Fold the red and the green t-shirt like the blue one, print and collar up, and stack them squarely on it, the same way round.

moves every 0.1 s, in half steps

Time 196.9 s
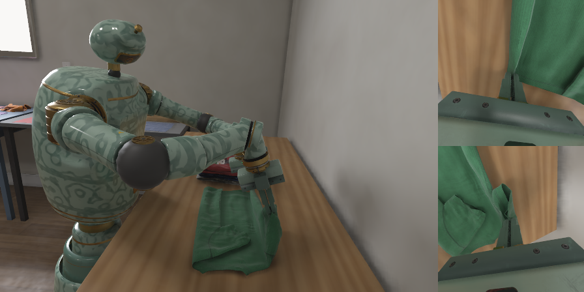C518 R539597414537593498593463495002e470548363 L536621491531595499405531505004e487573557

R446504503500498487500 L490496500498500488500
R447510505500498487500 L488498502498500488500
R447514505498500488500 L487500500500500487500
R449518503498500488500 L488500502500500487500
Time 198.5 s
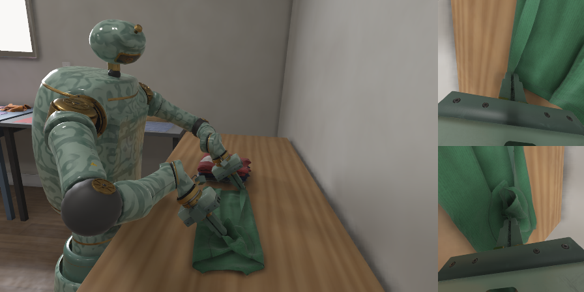C518 R509619416566575496575433496002e452563350 L527623492559581497419559504004e480581565

hold
hold
hold
hold
hold
hold
L500500500
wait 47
R493500501501500502500
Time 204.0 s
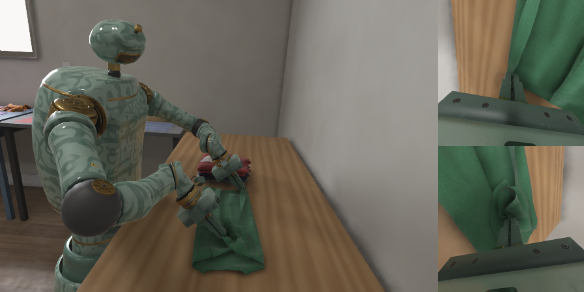C518 R509619416567574496574433496002e452563350 L528623492559581497419559504004e480581565

R486502501501500504500
R481502502501500507500
R481502502501500507500
R483500501501500507500
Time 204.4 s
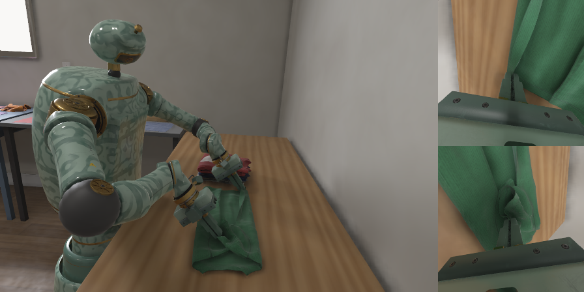C518 R506620416563577497577436496002e451563350 L528623492559581497419559504004e480581565

R482500500501500507500
R483500501501500507500
R484502503499500506500
R488500502498500504500
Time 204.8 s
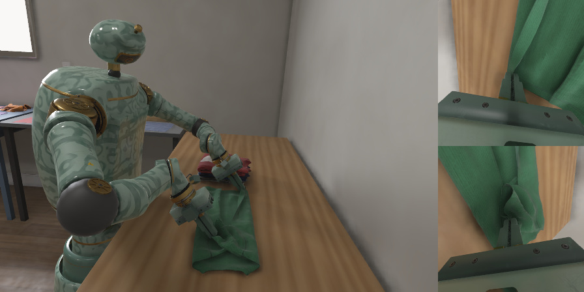C518 R502620416559580497580440496002e451563349 L528623492559581497419559504004e480581565

hold
hold
R500500500
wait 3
R498500507501500502500
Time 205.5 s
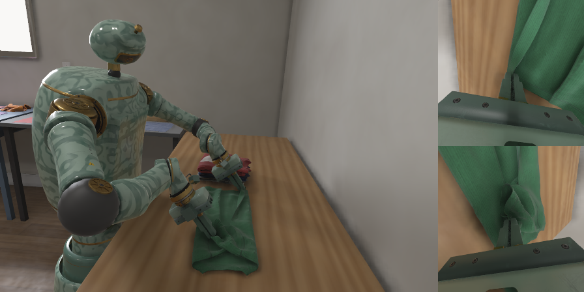C518 R502620416559581497581441496002e451563349 L528623492559581497419559504004e480581565

R500500513
R501500514500500503500
R500500516500500503500
R500500516500500503500
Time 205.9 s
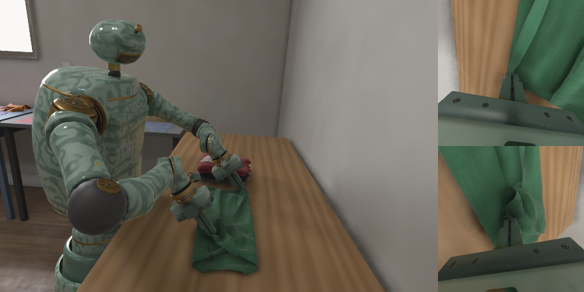C518 R502620419557582497582443496002e454564352 L528623492559581497419559504004e480581565

R500500513500500503510 L498498501500500500510
R498500507500500503506 L498498501500500503507
R494500502500500503503 L497496500501500504508
R496498501501500502500e503492500 L497496500501500507500
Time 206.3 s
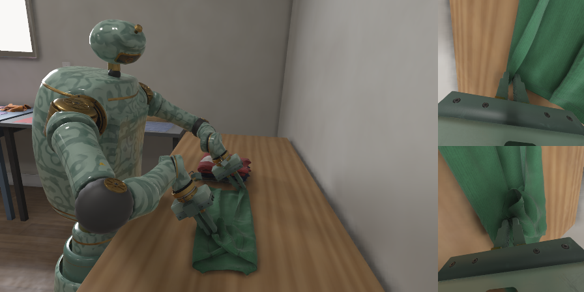C518 R502621421555583497583445496016e456564353 L527623492557582497418557504012e480581565

R496498501501500502500 L494496499499500508500
R493494501499500506500 L486498501500500516500
R487490500500500510500 L476502502502500524500
R488488502500500510500 L473504502503500529500
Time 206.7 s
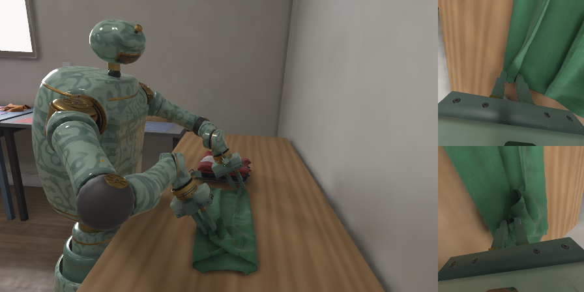C518 R500620421552586497585448495015e456562353 L524623492547588498412547504022e481579564

R490488500500500510500 L473504502503500529500
R490488500502500512500 L473502502502500527500
R490486500502500512500 L473502502500500528500
R488486502500500510500 L472502500501500530500
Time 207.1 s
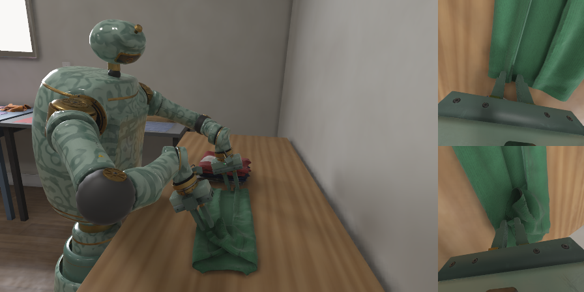C518 R498617421545589498589455495015e457559353 L519624493527596499404527505022e483576563

R488486502500500510503 L474500500503500529500
R492480499500500513500 L477482498502502522500
R495474497501500517504 L481460492500502516503
R496470495502500519500 L482452491500500513500
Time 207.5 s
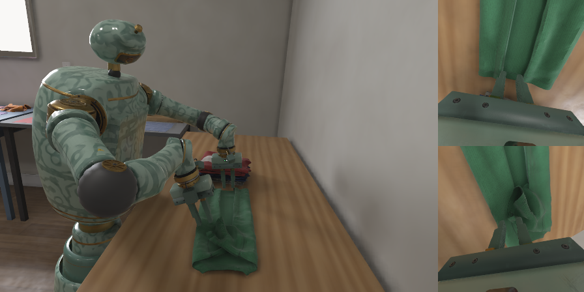C518 R496613421536593498593464495023e458555352 L514620492510599499401510505024e486571561

R496468495502500519504 L484450490502500512500
R495468497500500518500 L484452490502500512500
R496472498500500516500 L485456491500500513500
R497482500500500510500 L492472496
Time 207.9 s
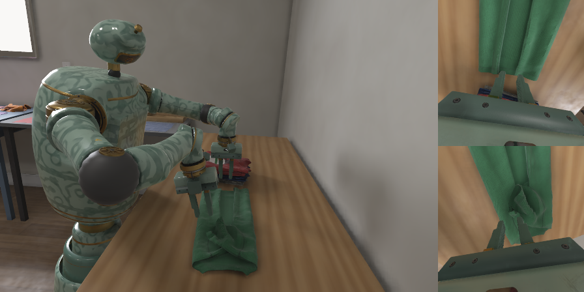C518 R495606420523597499597477495027e459549353 L511610490501600500400501505025e490562559

L497488497
L499498498
hold
hold
hold
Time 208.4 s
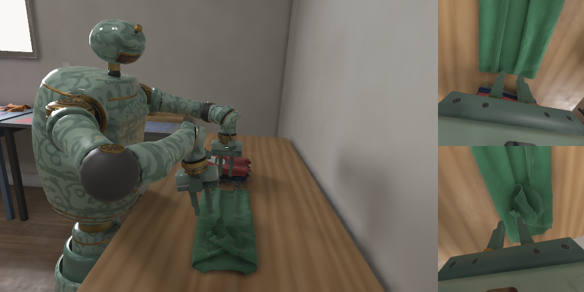C518 R495606420521598499598479495027e459549353 L510608489500600500400500505025e490561559

B500496497
B501486489
B501472479
B501460470
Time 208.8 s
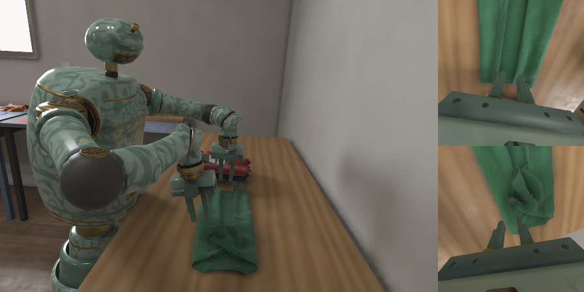C518 R493606408521598498597479491027e455549345 L511608476500600499400500510025e493561550

B500454465
B500456466
B501463472
L499500506500500500500 B501475480
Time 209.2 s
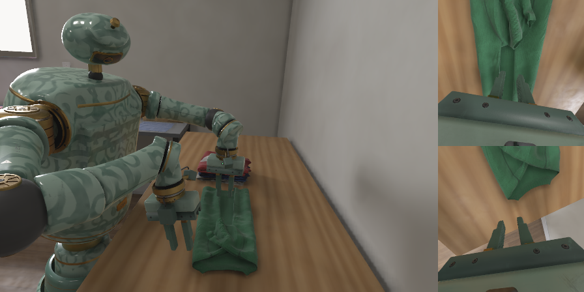C518 R485606380521598496596479481027e441549320 L509608446500600500402500519025e498561521

L501500504 B500489491
hold
hold
hold
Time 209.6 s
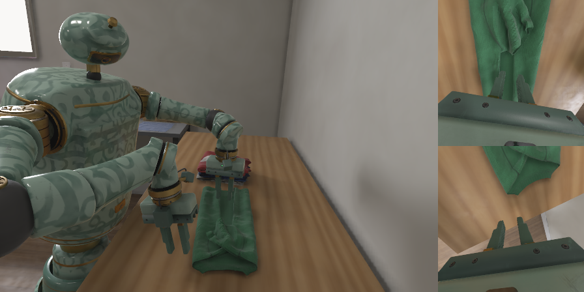C518 R484606379521598496596479481027e438549317 L509608445500600500402500520025e499561516

hold
hold
hold
R517498504498486501500 L496498493499488498500
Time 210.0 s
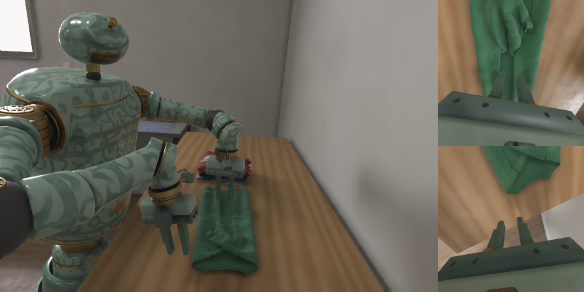C518 R484606378521598496596479482027e438549317 L509608445500600500402500519025e499561516

R534498506498474504500 L492496484499476498503
R540498508497468505500 L491494479497472497500
R542498510497468505500 L491494479497470497500
R540498511497468503500 L489496480497470497500
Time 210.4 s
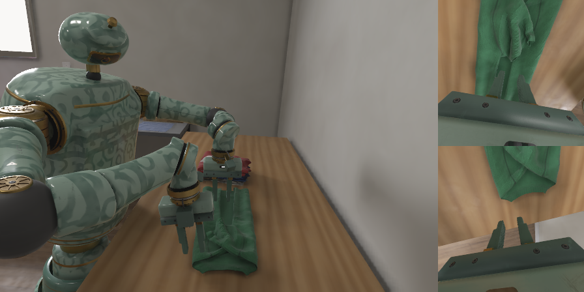C518 R493605380517599498598483506027e444550320 L507607440503600499400503497028e500559513

R539498509497468503500 L491496479499472498500
R539498507497470503500 L491494479499472498500
R540498508498470504500 L492494481497472497500
R539496509497468505500 L490494482497472497500
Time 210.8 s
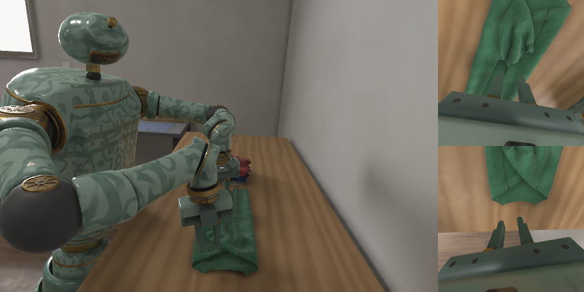C518 R502605382514599500595487529027e450551324 L506606435505600498403505475028e501556509

R540496508495468504500 L489496480497470497500
R540496508497470503500 L491496479497472497500e502492477
R540498508497470503500 L491494479499472498500e502492477
R540498508497468503500 L491494479499472498500e502488477
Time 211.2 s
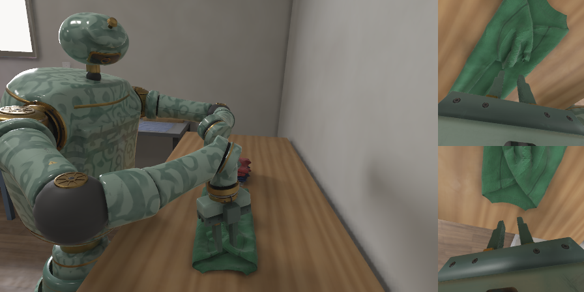C518 R511605384510599500585491551027e456552330 L504606431508600499411506455028e501553505

R539496509497468503500 L489494480497472497500e501486479
R539496509497468503500 L490494482497470497500e501486479
R537498511498470504500 L491496479497470497500
R526504510498474504500 L491504476499474498500
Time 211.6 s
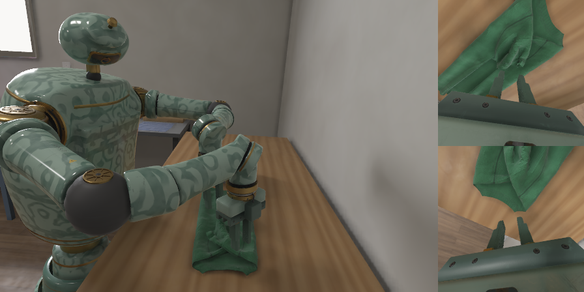C518 R520605386506600500571495570027e462553337 L502605426510599499423508436028e502550500

R516508510498476501500 L490508472498476501500
R509510511499476498500 L489510470498474501500
R507510512498476501503 L490512472497474500500
R507510512498478501500 L492512471496474501500
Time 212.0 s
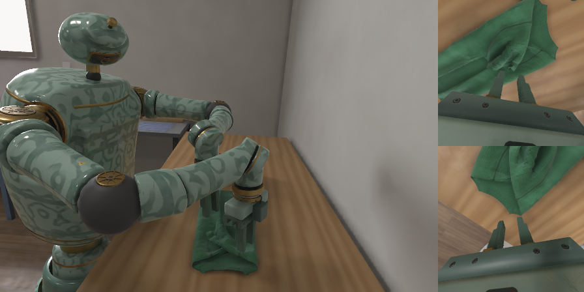C518 R522607388505600500558497582030e464555341 L500608420510599500437506422028e501549493

R509510514500478500500 L492510471497476503500
R509510511500478500500 L490512472498476501500
R509510511498476501500 L490512472497474500500
R509510514498476501500 L492510471496474501500
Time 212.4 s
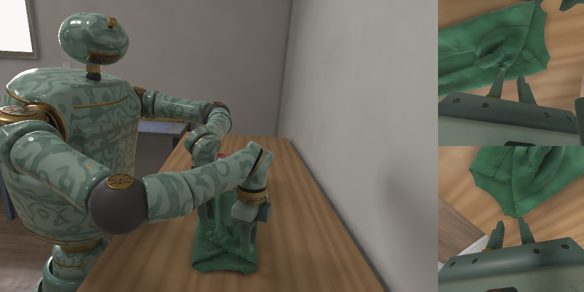C518 R524610391504600500542498591030e466558344 L498610414509600500454504411028e500550487

R509510514500478503500 L492510471497474503503
R509510511500478503500 L489512470498476501500e490510469
R509510511500478500500 L489512470497476500500
R507510512500476500500 L492512471497474500500
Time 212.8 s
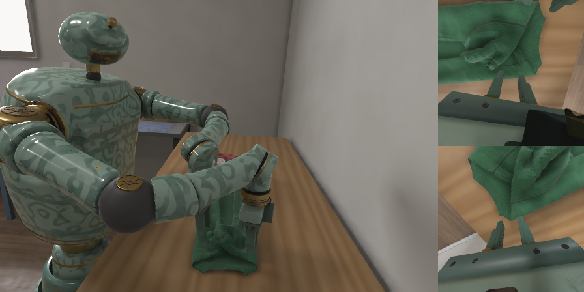C518 R526612393502600500526499597030e468560349 L496613407508600500471503404031e498551480

R507510512498476501500 L492512471498474501500
R510510512498478501500 L489510470497476503500
R510510512498478501500 L490510472496476501500
R509510514500476500500 L492512471497474500500
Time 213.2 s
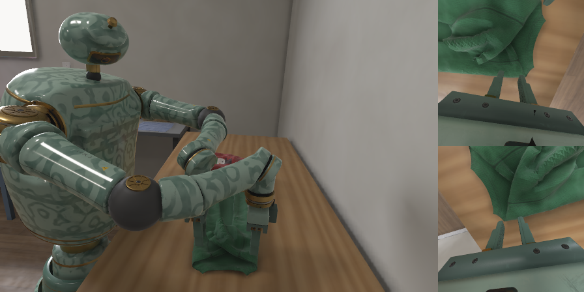C518 R528615396500600500508500600030e470562353 L494616401507600500490500400031e496552474

R509510511500478500500 L491510474498476501500
R505506506500488500500 L493506482498486501500
R500500503500496500500
hold
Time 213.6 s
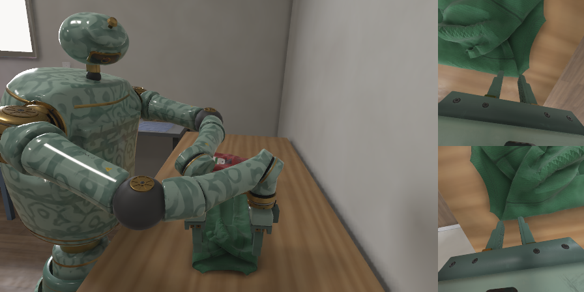C518 R529616397500600500500500600030e470563356 L494617397507600500499500400031e494552469

hold
R497508497 L499508498
R495518497 L499518496
R493524495 L498526491498500501500
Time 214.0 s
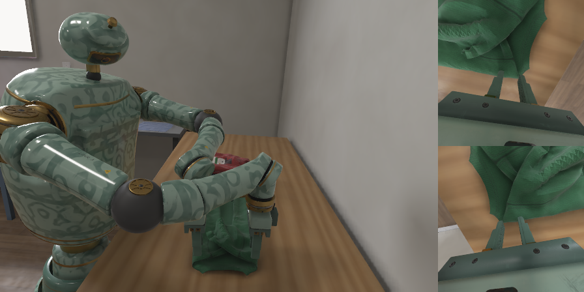C518 R529618397500600500500500600030e470564355 L493620397507600500499500400031e493554469

R492526494 L500530490
R491524495 L498528491501500502500
R493520498 L499522493501500502500
R496516498 L499516496
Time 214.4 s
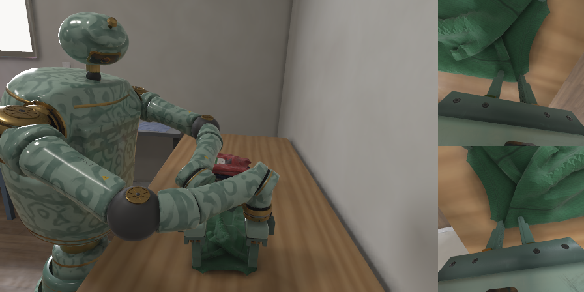C518 R527624396500600500500500600030e468567354 L494626395505600500499500400031e491558467

R497512500 L500512500
R498508501 L498508501
R500508500 L500508500
R500506500 L500506500
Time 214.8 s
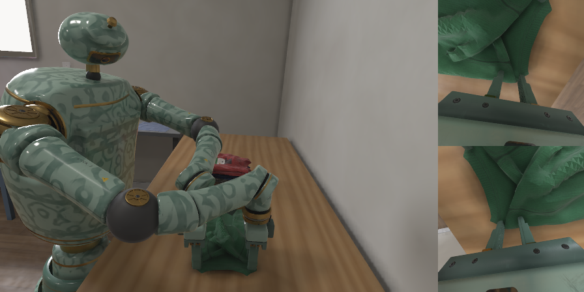C518 R527625396500600500500500600030e468569354 L493627395505600500499500400031e491559467

L500506500500500500497
L500506500500500500490
hold
L499506498498500501509
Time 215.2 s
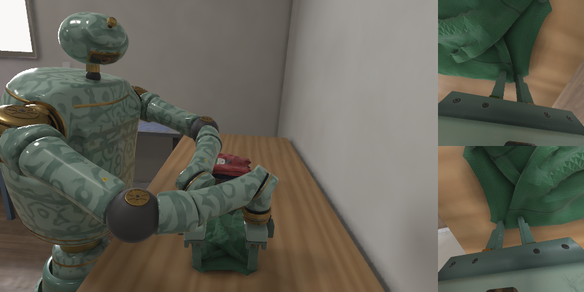C518 R527625396500600500500500600030e468569354 L493627395505600500499500400024e491559466

hold
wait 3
R498504501 L500506503
R500504503498500501496 L499506506499498498495
R499504506
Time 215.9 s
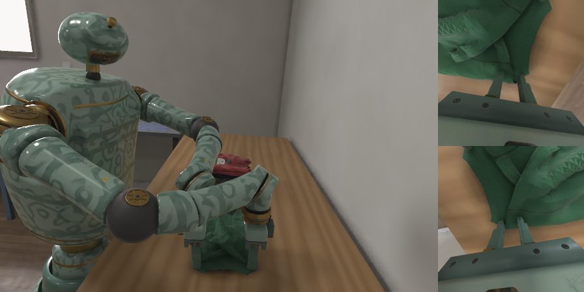C518 R527625396500600500500500600026e468569355 L493627395506600500500500400030e491559467

R499504506500500500494 L499506506500500500490
L501506504
R498504501500500500495 L501506504498500501495
R498504504 L499506506
